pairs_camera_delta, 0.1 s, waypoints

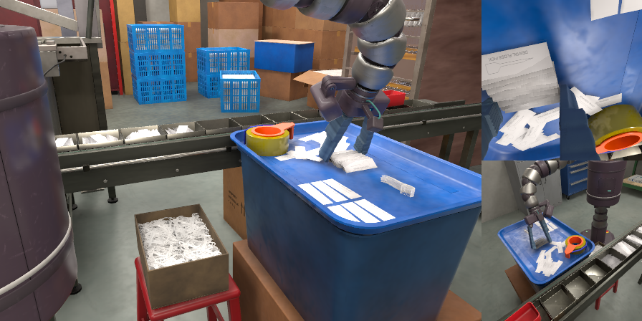R 210 -17 916, -23 69 69, -92 8 -38, 89. Camera 1056, 1 -93 -37

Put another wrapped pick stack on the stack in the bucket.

position x=+0 y=+1 z=+0 rotation rx=+0.1 ry=+0.2 rz=-0.1 grip=-9
